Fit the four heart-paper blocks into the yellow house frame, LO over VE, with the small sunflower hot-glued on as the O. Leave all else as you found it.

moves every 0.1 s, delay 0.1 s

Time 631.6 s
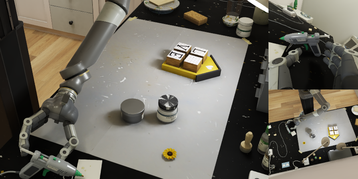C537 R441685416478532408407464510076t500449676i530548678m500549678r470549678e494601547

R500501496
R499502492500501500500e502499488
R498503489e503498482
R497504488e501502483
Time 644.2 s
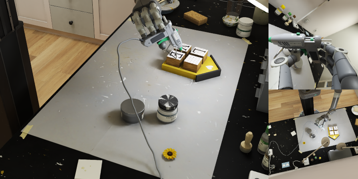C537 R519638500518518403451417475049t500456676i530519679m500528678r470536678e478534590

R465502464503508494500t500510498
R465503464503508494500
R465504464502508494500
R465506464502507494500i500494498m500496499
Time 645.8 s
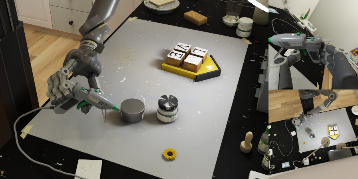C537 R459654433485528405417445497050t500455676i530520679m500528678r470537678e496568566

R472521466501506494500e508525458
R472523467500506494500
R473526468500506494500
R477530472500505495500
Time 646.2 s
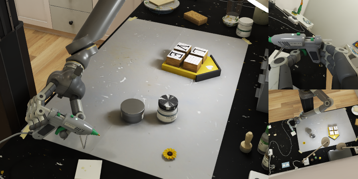C537 R446664418478530407412452506050t500455676i530520679m500529678r470537678e500581549

R482533477500504496500
R487534485500502497500
R493532492501501498500
R497526497
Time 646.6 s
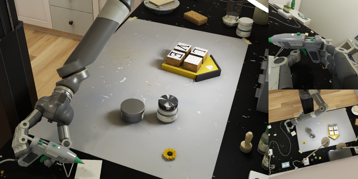C537 R437678407474531409410458512050t500455676i530520679m500529678r470537678e498595535

R500519499
R500511500
R501505501
hold
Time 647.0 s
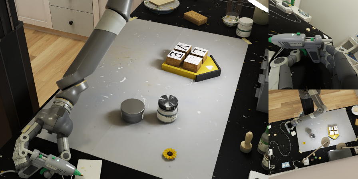C537 R437687406473532409410458512050t500455676i530520679m500529678r470537678e495601532

R500500500
hold
hold
Rt500508499i500496499m500497499r500497500
Rt500503500i500498500m500499500r500499500
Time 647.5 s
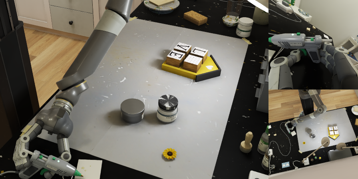C537 R437688406474532409410458512050t500455676i530520679m500529678r470537678e495601532

R500500500t500499500i500501500m500501500r500501500
Rt500499500i500501500m500501500r500502500
Rt500499500i500502499m500502500r500502500
Rt500498500i500503499m500503500r500503500
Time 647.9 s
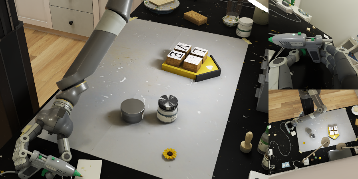C537 R437688406474532409410458512056t500451676i530523679m500531678r470539678e495601532

Rt500490500i500520499m500519500r500512500
Rt500489500i500527499r500510500
Rt500492500i500523499m500512500r500505500
Rt500500499i500510499
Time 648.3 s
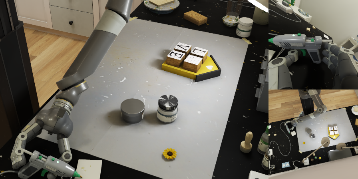C537 R437688406474532409410458512078t500444676i530539679m500545679r470549678e495601532

Rt500505500
Rt500507500
hold
hold
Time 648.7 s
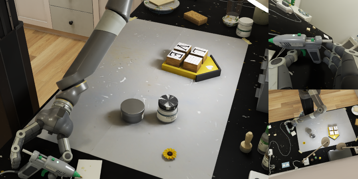C537 R437688406474532409410459512080t500445676i530549678m500549678r470549678e495601532

R500500501
R501499504
R502497508
R504495514
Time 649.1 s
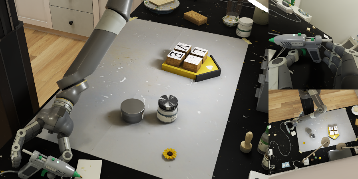C537 R437688407474532409410459512077t500448676i530549678m500549678r470549678e495601533

R506492519t500496500i500504501m500505500r500505500
R506484522501499499500t500494500i500506501m500507500r500506500
R507476522502498497500i500505500
R508469521503498496500e511461514
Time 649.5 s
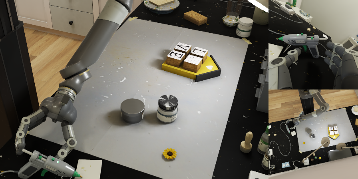C537 R439682416475533409409460510086t500445676i530553679m500554679r470553678e497596540

R508465518504498496500
R506472513504498496500
R503482508502498497500
R501491503
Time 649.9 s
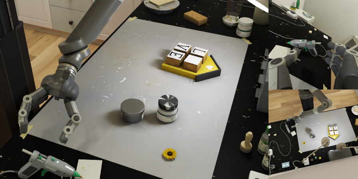C537 R442669423480540410406465505089t500443676i530555678m500555678r470555678e501577543

hold
hold
hold
Rt500498500i500504500m500502500r500504500
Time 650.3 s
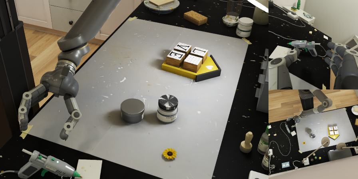C537 R443668424481540410406465504089t500443676i530555678m500555678r470555678e502575543

Rt500489502i500516500m500510501r500516500
Rt500478503i500542496m500523502r500542496
Rt500470500i500555486m500529500r500555486
Rt500479499i500544483m500524498r500544483
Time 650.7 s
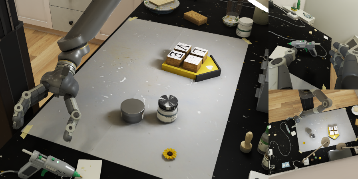C537 R443668424481540410406465504122t500427679i530586678m500573681r470585678e502575544

Rt500488498i500525485r500525485
Rt500492498i500514489r500514489
Rt500495498
hold
